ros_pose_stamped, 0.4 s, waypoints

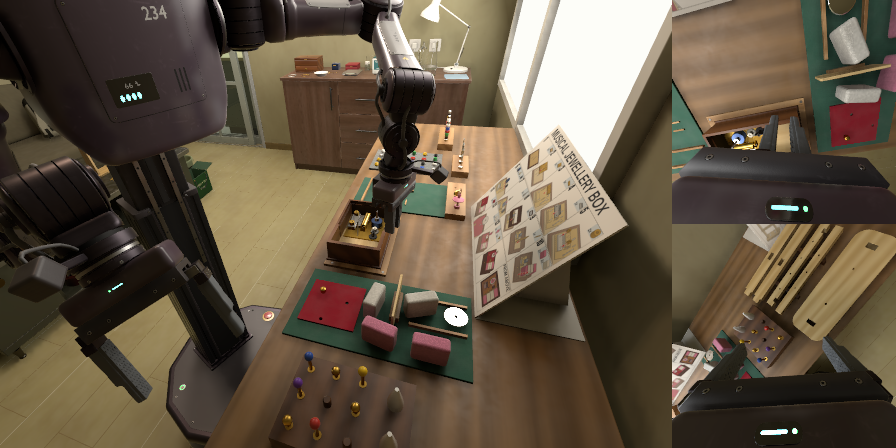R 439 -181 230, 56 7 -82, -36 -88 -32, 110. L 413 288 123, 0 0 -100, 11 -99 0, 16. Base. Camera 709 -211 550, -55 59 -59, 75 65 -5
right_pose: {position: {x: 0.4394, y: -0.1815, z: 0.2303}, orientation: {x: -0.929, y: 0.224, z: -0.278, w: 0.103}}
right_gripper: {position: 0.1100}
left_pose: {position: {x: 0.4132, y: 0.2884, z: 0.1230}, orientation: {x: -0.999, y: -0.054, z: -0.001, w: 0.000}}
left_gripper: {position: 0.0157}
base: {forward: 0.0000, left: 0.0000, turn_left: 0.000}

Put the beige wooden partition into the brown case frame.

right_pose: {position: {x: 0.4395, y: -0.1814, z: 0.2303}, orientation: {x: -0.928, y: 0.224, z: -0.278, w: 0.103}}
left_pose: {position: {x: 0.4370, y: 0.2616, z: 0.1233}, orientation: {x: -0.939, y: -0.343, z: 0.000, w: 0.000}}
